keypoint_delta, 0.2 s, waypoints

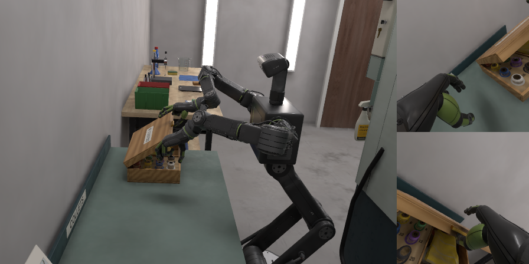R -86 566 1624, -43 90 8, -90 -43 10, 65, tips 16 36 124, 22 114 121, 10 117 123, -10 42 58, -21 41 53. L -71 602 1301, -7 99 8, 99 8 -12, 60, tips 15 -9 124, 23 -84 125, 6 -84 125, -10 -40 66, -22 -40 59. Base. Camera 792, 2 35 94, 100 -7 0

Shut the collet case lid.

R504507501499498500506504499t501501499i500500500m500500500r500500500l500500500 L500500500496500500504500499t500500500i500500500m500500500r500500500l500500500 B500500500
